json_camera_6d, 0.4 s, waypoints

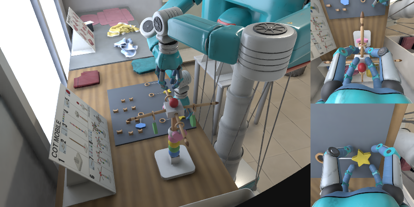R 128 61 1122, 6 78 62, 86 27 -43, 59, tips 0 -36 123, 36 0 123, 0 36 123, -36 0 123. L 47 -66 765, 5 77 64, 56 -55 62, 24, tips 0 19 123, 18 0 123, 0 -18 123, -18 0 123. Base. Camera 771, -6 -78 -62
{"right": {"position": [0.128, 0.061, 1.122], "rotation": [0.505, -0.561, 0.656, 0.861, 0.273, -0.430], "gripper": 0.059, "thumb": [0.000, -0.036, 0.123], "index": [0.036, 0.000, 0.123], "middle": [0.000, 0.036, 0.123], "ring": [-0.036, 0.000, 0.123]}, "left": {"position": [0.047, -0.066, 0.765], "rotation": [-0.825, -0.330, 0.458, 0.563, -0.549, 0.618], "gripper": 0.024, "thumb": [0.000, 0.019, 0.123], "index": [0.018, 0.000, 0.123], "middle": [0.000, -0.018, 0.123], "ring": [-0.018, 0.000, 0.123]}, "base": [0.000, 0.000, 0.000]}

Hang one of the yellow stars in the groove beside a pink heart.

{"right": {"position": [0.127, 0.061, 1.122], "rotation": [0.505, -0.562, 0.655, 0.861, 0.273, -0.430], "gripper": 0.026, "thumb": [0.000, -0.023, 0.123], "index": [0.024, 0.000, 0.123], "middle": [0.000, 0.024, 0.123], "ring": [-0.023, 0.000, 0.123]}, "left": {"position": [0.047, -0.066, 0.765], "rotation": [-0.825, -0.330, 0.458, 0.563, -0.549, 0.618], "gripper": 0.024, "thumb": [0.000, 0.018, 0.123], "index": [0.018, 0.000, 0.123], "middle": [0.000, -0.018, 0.123], "ring": [-0.018, 0.000, 0.123]}, "base": [0.000, 0.000, 0.000]}
